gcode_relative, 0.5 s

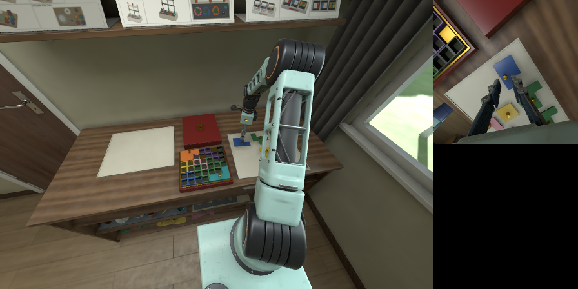R 568 -145 102, 1 0 -100, 92 -39 0, 29. Base. Camera -4 121 734, 63 -12 -77, -18 -98 0

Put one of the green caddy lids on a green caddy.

G91 G1 X15.9 Y-116.6 Z-13.6 A0.0 B0.2 C-8.1 S29.0
